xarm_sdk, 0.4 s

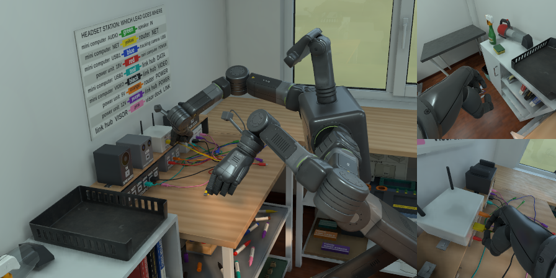R 606 -343 124, 40 -18 -90, -38 -92 1, 0, tips 16 40 106, 19 55 108, 7 44 67, -10 42 59, -21 40 53. L 401 335 268, 35 -22 -91, -53 -85 0, 7, tips 17 -31 107, 18 -62 108, 6 -43 74, -10 -40 66, -22 -39 60. Base. Camera 331 1513 907, 6 -92 -38, -100 -5 -6
right.set_servo_cartesian([606.3, -342.5, 123.6, 179.2, -25.8, -22.2])
right.set_gripper_position(0)
right.move_thumb(16.0, 39.9, 105.6)
right.move_index(18.9, 55.3, 108.0)
right.move_middle(6.8, 43.9, 66.6)
right.move_ring(-9.9, 41.8, 58.7)
right.move_little(-21.5, 40.0, 53.5)
left.set_servo_cartesian([401.2, 334.9, 267.6, 179.8, -24.2, -31.7])
left.set_gripper_position(58)
left.move_thumb(17.3, -31.4, 106.7)
left.move_index(17.8, -62.5, 107.6)
left.move_middle(6.0, -43.4, 73.7)
left.move_ring(-9.8, -40.2, 66.1)
left.move_little(-21.7, -38.7, 59.6)
base.move(0.0, 0.0, 0.0)

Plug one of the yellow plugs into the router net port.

right.set_servo_cartesian([606.6, -342.2, 124.6, 179.2, -26.0, -22.1])
right.set_gripper_position(71)
right.move_thumb(17.4, 31.0, 106.3)
right.move_index(17.3, 63.4, 107.4)
right.move_middle(6.1, 43.7, 74.0)
right.move_ring(-9.9, 40.2, 65.4)
right.move_little(-20.9, 39.5, 58.8)
left.set_servo_cartesian([400.6, 335.2, 267.8, 179.8, -24.3, -31.7])
left.set_gripper_position(57)
left.move_thumb(17.1, -31.5, 106.6)
left.move_index(17.4, -62.7, 107.5)
left.move_middle(5.8, -43.7, 74.1)
left.move_ring(-10.0, -40.2, 66.5)
left.move_little(-21.5, -38.6, 59.6)
base.move(-0.3, 0.1, 0.0)
